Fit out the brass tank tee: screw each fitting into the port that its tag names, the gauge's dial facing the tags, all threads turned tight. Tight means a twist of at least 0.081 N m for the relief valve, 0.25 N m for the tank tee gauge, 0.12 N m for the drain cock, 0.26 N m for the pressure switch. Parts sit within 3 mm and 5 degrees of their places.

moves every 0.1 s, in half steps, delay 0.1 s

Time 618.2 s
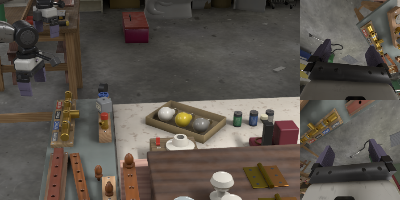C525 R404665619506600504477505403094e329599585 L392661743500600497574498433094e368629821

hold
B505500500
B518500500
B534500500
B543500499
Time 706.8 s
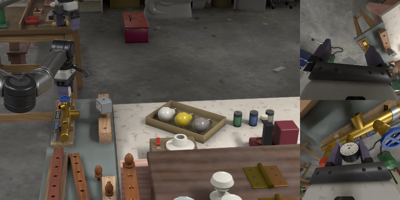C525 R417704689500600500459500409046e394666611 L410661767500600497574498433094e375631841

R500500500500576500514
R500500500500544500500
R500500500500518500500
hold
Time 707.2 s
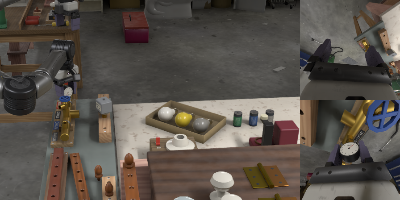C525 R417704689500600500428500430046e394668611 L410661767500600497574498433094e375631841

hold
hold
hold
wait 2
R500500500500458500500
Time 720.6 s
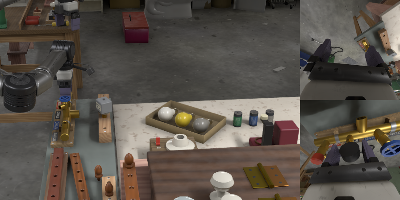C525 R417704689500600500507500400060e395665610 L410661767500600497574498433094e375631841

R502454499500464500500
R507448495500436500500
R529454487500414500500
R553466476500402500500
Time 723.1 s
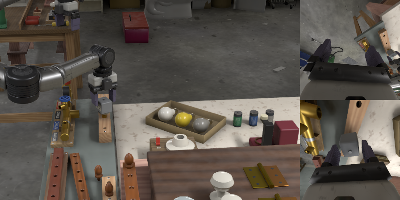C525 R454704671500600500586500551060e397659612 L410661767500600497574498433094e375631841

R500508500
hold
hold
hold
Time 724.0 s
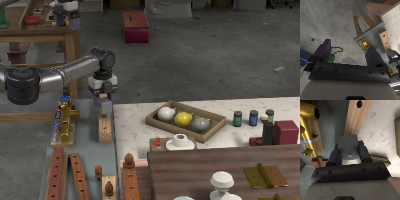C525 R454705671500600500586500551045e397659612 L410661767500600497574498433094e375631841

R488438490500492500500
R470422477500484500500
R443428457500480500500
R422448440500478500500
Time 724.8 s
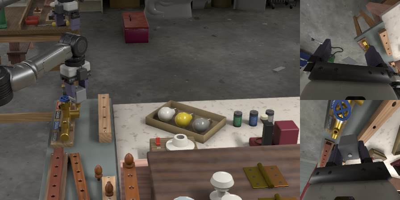C525 R428687652501600500568499574045e377651588 L410661767500600497574498433094e375631841

R452510464499482503500
R473512478500488500500
R488506490500494500500
hold
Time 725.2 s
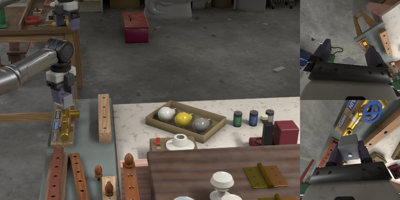C525 R421689646500600500561500580045e370651584 L410661767500600497574498433094e375631841

hold
hold
hold
R500510500
R502520499
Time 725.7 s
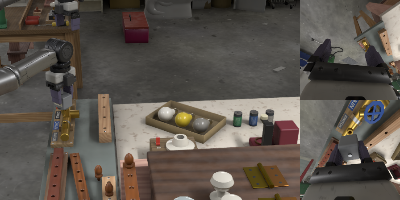C525 R421689646500600500560500580045e370651583 L410661767500600497574498433094e375631841

R500524500
R500522500
R500520500
R502518499
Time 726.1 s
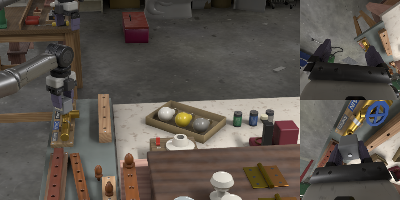C525 R421694646500600500560500580045e369653583 L410661767500600497574498433094e375631841

R500518500
R500514500
R500508500
hold
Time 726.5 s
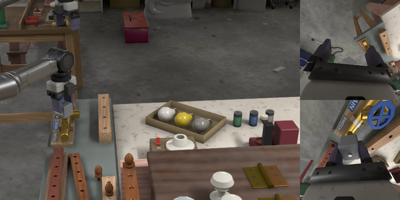C525 R421697646500600500560500580045e369654583 L410661767500600497574498433094e375631841

hold
R500504500500528500500
R500504500500558500500
R500504500500586500500e500498500
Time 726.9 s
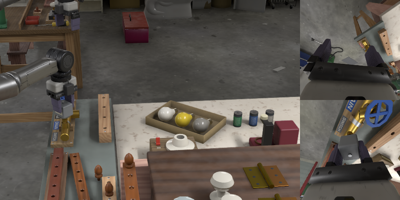C525 R421697646500600500575500566045e369654583 L410661767500600497574498433094e375631841

R500504500500606500500
R500504500500616500500
R500502500500618500500
R500502500500616500500e500500500
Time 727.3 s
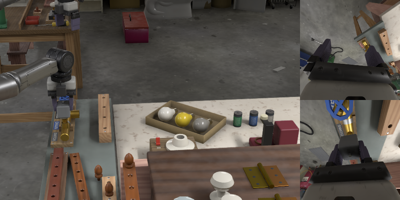C525 R421697646500600500599500489045e369655583 L410661767500600497574498433094e375631841

R500502500499616498500
R500502500499618498500
R500502500500616500500
R500502500500616500500e500500500
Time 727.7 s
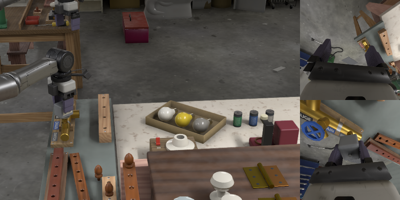C525 R421697646500600500564500423045e369655583 L410661767500600497574498433094e375631841

R500502500499616498500
R500500500500616500500
R500500500500616500500
R500500500500616500500e503498503
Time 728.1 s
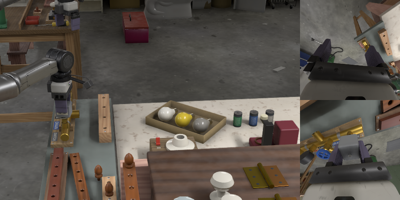C525 R421697646500600500472500404045e369656583 L410661767500600497574498433094e375631841

R501500502500616500500
R501500502500616500500
R501500502500612500500
R500500500500596500500
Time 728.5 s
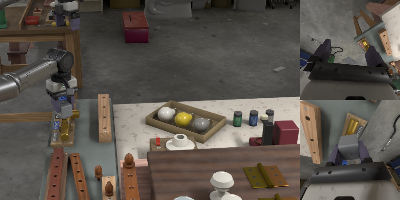C525 R421697646500600500409500458045e369656583 L410661767500600497574498433094e375631841

R500502500500574500531
R501502502500542500500
R501502502500518500500
hold
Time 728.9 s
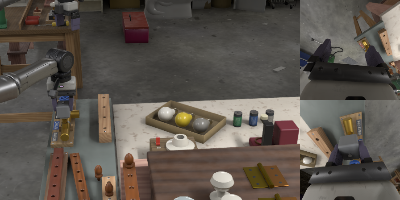C525 R421697646500600500400500493047e369656583 L410661767500600497574498433094e375631841

R500500500
hold
hold
hold
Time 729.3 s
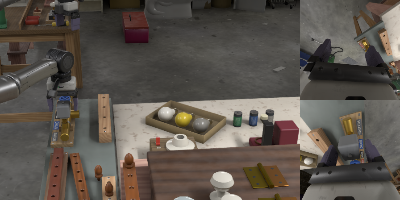C525 R421698646500600500400500494076e369656583 L410661767500600497574498433094e375631841

hold
R500500500500470500500e499492498
R500500500500438500500
R500500500498414501500
R500500500498396501500
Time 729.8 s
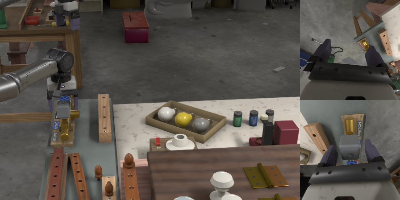C525 R421697646500600500407500464076e369655583 L410661767500600497574498433094e375631841

R500500500500386500500
R500500500500384500500
R500500500500384500500e499492498
R500500500500384500500
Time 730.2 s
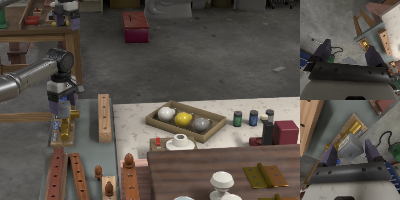C525 R421697646500600500465500406076e369655583 L410661767500600497574498433094e375631841

R500498500500384500500
R500500500500384500500
R500500500500384500500
R500500500500384500500
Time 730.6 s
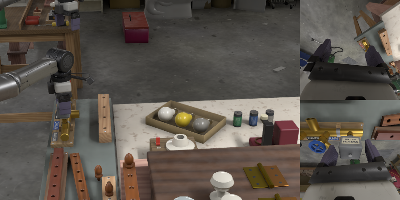C525 R421697646500600500549500413076e369655583 L410661767500600497574498433094e375631841

R500500500500384500500
R500500500500388500500e500494500
R500500500498404501500
R500500500500424500460
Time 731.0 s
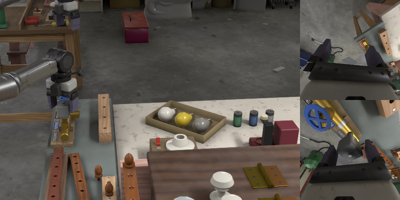C525 R421697646500600500595500470076e369655583 L410661767500600497574498433094e375631841

R500500500500456500460
R500500500500482500460
hold
hold
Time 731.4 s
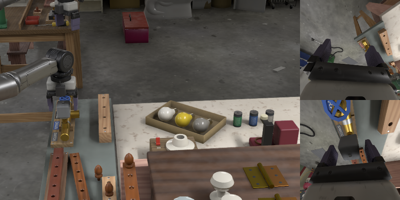C525 R421697646500600500600500508073e369654583 L410661767500600497574498433094e375631841

R500500500500500500465
hold
hold
hold
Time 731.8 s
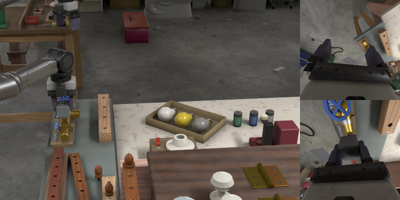C525 R421697646500600500600500508045e369654583 L410661767500600497574498433094e375631841

R500500500500530500500
R500500500500562500500
R500500500500588500500
R500500500500606500500e499496498
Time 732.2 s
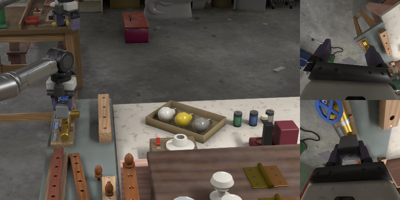C525 R421697646500600500597500477045e369655583 L410661767500600497574498433094e375631841

R500500500500614500500
R500500500500616500500
R500500500500616500500
R500500500500616500500
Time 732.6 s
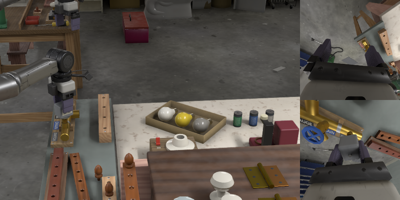C525 R421697646500600500556500417045e369655583 L410661767500600497574498433094e375631841

R498500501500616500500
R498500501500616500500e500498500
R498500501500616500500
R499500503500616500500
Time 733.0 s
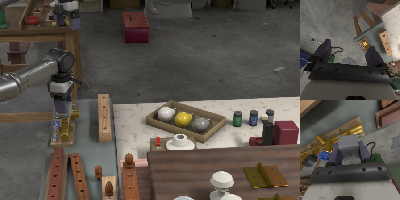C525 R421697646500600500473500404045e369655583 L410661767500600497574498433094e375631841

R499500503499616498500
R499500503499612498500
R499500503499596498500e500498500
R501500502499574498531
